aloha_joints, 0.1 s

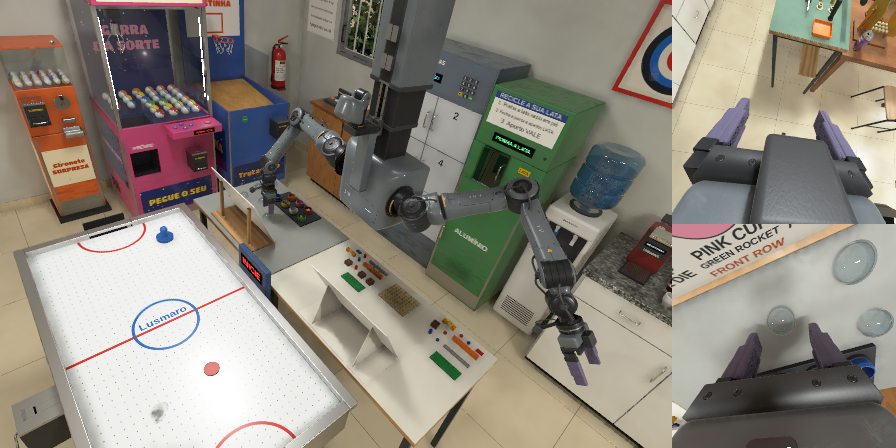R joints 55 99 -115 92 -32 4 -93, 142 -652 64, -2 0 -100, -6 -100 0, 67. L joints 54 145 -86 95 -44 -11 148, -50 892 453, -10 70 -71, 99 14 0, 94. Torso joints 544. Base. Camera 968 933 1322, -52 -61 -60, -82 56 13
[0.944, 2.535, -1.503, 1.663, -0.768, -0.186, 2.581, 1.00, 0.961, 1.736, -2.004, 1.608, -0.551, 0.061, -1.625, 0.71, 0.544, 0.000, 0.000, 0.000]

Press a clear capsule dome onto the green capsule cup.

[0.945, 2.536, -1.504, 1.663, -0.767, -0.186, 2.581, 1.00, 0.957, 1.722, -2.014, 1.605, -0.517, 0.060, -1.615, 0.71, 0.544, 0.000, 0.000, 0.000]
